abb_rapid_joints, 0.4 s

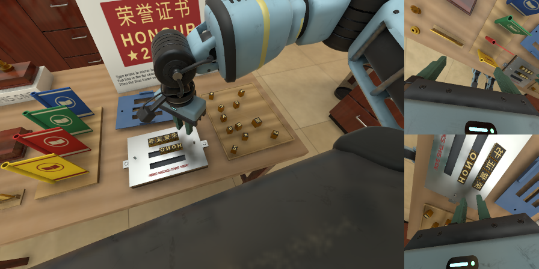R joints 133 24 -104 109 -83 78 -45, 453 -63 61, 1 0 -100, 79 62 1, 23. L joints 151 65 -97 109 -72 105 -123, 450 350 233, 0 0 -100, 20 -98 0, 110. Torso joints 342. Base. Head -20 58. Camera 200 -24 427, 50 -18 -85, -35 -94 0
T_ROB_R: MoveAbsJ [133.1,23.8,-103.8,109.3,-83.4,77.8,-44.6], vmax, fine, tool0;
T_ROB_R: g_MoveTo 23.3;
T_ROB_L: MoveAbsJ [151.3,64.8,-96.9,108.9,-71.5,104.8,-122.7], vmax, fine, tool0;
T_ROB_L: g_MoveTo 110.0;
Set_torso [341.5];
Set_base [0.0,0.0,0.0];
Set_head [-20.3,58.2];

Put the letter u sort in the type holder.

T_ROB_R: MoveAbsJ [131.8,34.6,-103.4,108.4,-84.5,80.4,-96.5], vmax, fine, tool0;
T_ROB_L: MoveAbsJ [151.1,64.8,-97.0,108.9,-71.6,104.6,-122.8], vmax, fine, tool0;
Set_torso [343.3];
Set_head [-20.2,58.1];
